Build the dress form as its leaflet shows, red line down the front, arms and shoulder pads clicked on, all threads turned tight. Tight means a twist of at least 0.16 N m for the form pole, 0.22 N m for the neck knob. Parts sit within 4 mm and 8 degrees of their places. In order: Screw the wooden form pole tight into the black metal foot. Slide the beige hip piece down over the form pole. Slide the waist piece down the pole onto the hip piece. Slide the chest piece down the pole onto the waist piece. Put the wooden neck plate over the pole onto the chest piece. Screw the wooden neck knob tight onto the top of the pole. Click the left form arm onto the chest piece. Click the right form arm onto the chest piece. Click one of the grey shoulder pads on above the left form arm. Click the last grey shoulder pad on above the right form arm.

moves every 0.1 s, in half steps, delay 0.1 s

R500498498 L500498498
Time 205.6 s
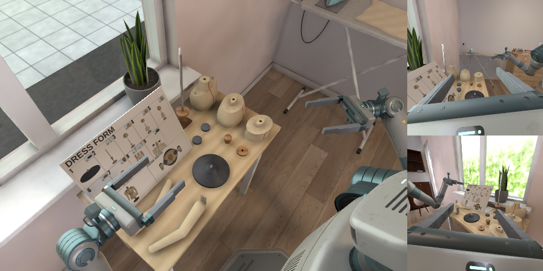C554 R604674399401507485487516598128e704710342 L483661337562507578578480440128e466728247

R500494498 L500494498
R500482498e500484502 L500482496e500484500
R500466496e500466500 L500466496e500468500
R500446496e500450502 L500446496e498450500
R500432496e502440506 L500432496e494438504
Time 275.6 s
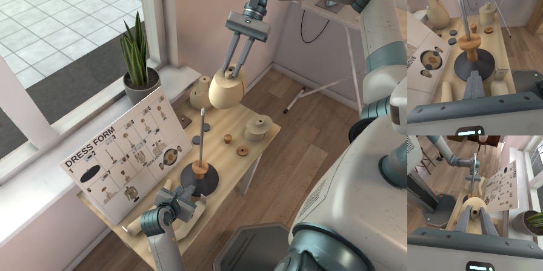C554 R528644416467575443414500551028e634595459 L501731355535565568589500454000e511719239

R474372427e465426479
R471374421500502502500e461426477
R467380415500504502500e455424472
R463388407e449424468
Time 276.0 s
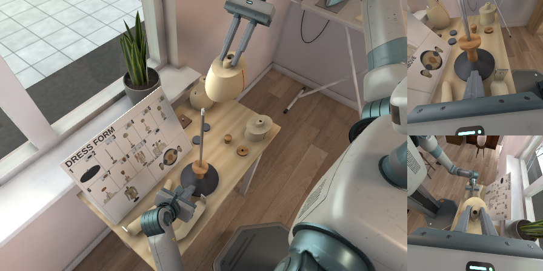C554 R523621403466575443415500552028e629583455 L501731355535565568589500454000e511719239

R459398397498504500500e443424464
R456408390e437424460
R452420382498504500500e431424456
R450436380e430428454
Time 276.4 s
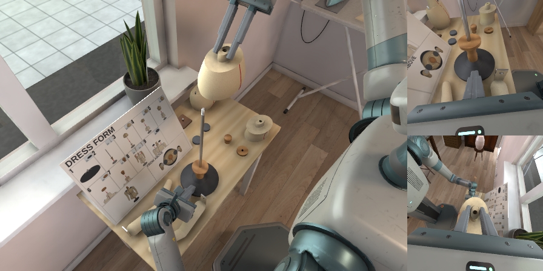C554 R517605388465575444416500554028e621571450 L501731355535565568589500454000e511719239

R452470384e431442458
R457504398
R470528429
R485538461
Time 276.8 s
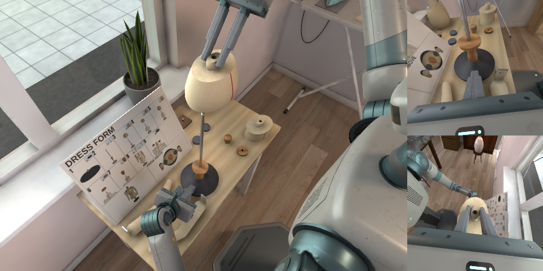C554 R511598372464575444416500555028e610561443 L501731355535565568589500454000e511719239

R496530486
hold
hold
hold
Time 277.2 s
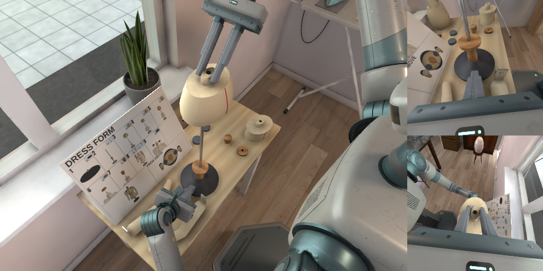C554 R508603365464574444416500555028e607561442 L501731355535565568589500454000e511719239

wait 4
R502500500
hold
hold
hold
R494508502
R490516504
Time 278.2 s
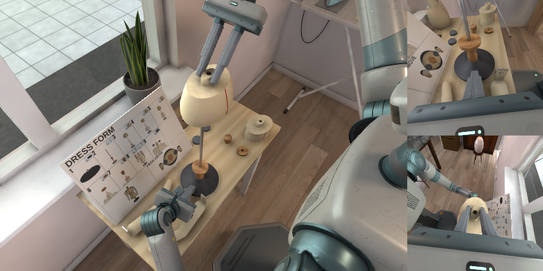C554 R508604365464575444416500555028e607561442 L501731355535565568589500454000e511719239

R486526506
R490532504500502500500
R494538502
R498544500
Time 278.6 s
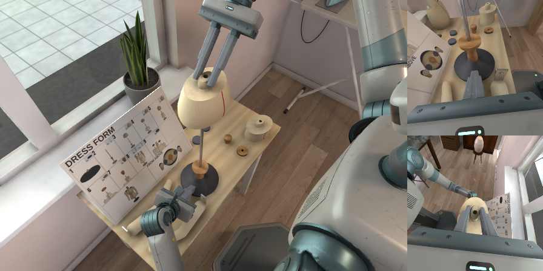C554 R506607365464575444416500555028e605563443 L501731355535565568589500454000e511719239

R500564500e494520512
R500588502e491528516
R502610500e487534518
R502620500e481540519
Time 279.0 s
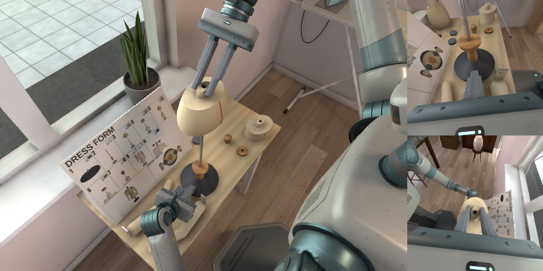C554 R506617365463575445417500556028e604565445 L501731355535565568589500454000e511719239

R502626500e477542519
R502628500e471544517
R502630500e469544517
R502630500e465544515
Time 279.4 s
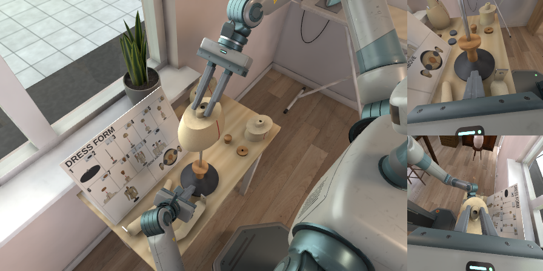C554 R506636366463574444417500556028e601572448 L501731355535565568589500454000e511719239

R502630500e462544511
R502630500
R502630500
R502628500
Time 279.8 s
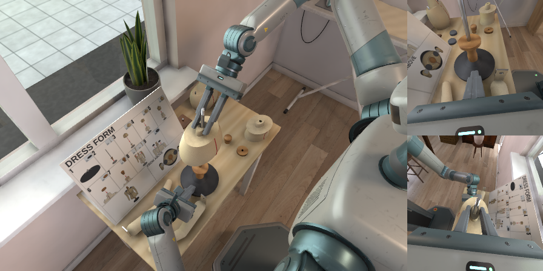C554 R506657366463574444417500556028e596578449 L501731355535565568589500454000e511719239

R502620498
R502606500
R502584500e460528497
R502564500
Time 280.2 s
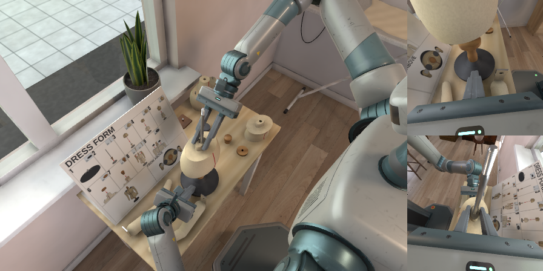C554 R506677366463574444417500556028e588586450 L501731355535565568589500454000e511719239

R502548500
R502538500
R502524500
hold
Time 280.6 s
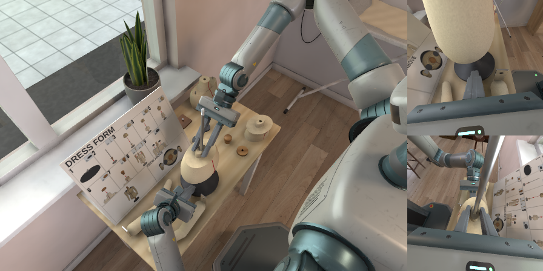C554 R506686366463574444417500556028e584588449 L501731355535565568589500454000e511719239

hold
R502502498500500500532
hold
hold
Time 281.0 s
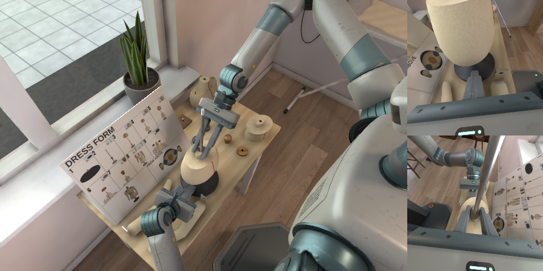C554 R506687366463574444417500556030e583589449 L501731355535565568589500454000e511719239

hold
hold
hold
R510482514
R519462529
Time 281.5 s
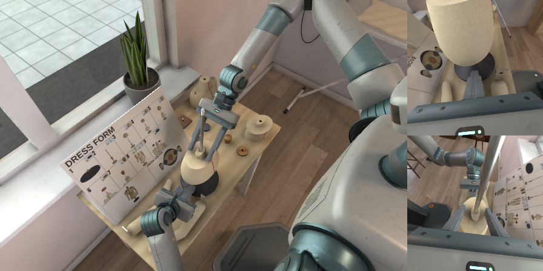C554 R506688366463574444417500556060e583589449 L501731355535565568589500454000e511719239

R530438547
R542426559500502500500
R559430576502504500500
R577446587502508500500e649506529
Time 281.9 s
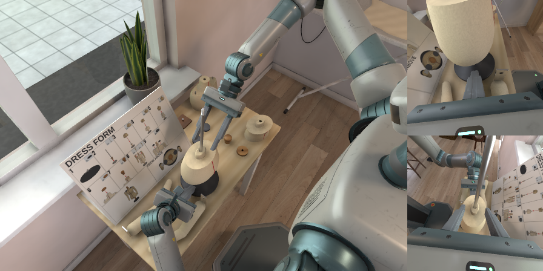C554 R510679373463575445417500556060e594590454 L501731355535565568589500454000e511719239

R593468593502510500500
R603490596502512498500e667546522
R607508594502512498500e673576518
R609520594502512496500e676590510
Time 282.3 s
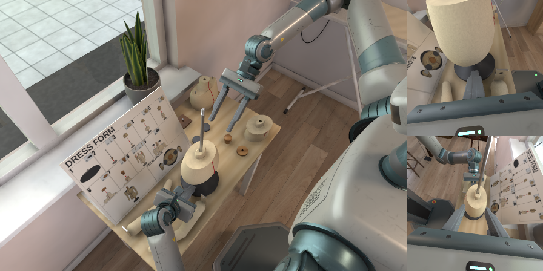C554 R524674388460575448420499561060e619592458 L501731355535565568589500454000e511719239

R611530594502516496500e670584494
R609534592504518496500e663578480
R607538592504518496500e661578469
R605540590504516496500
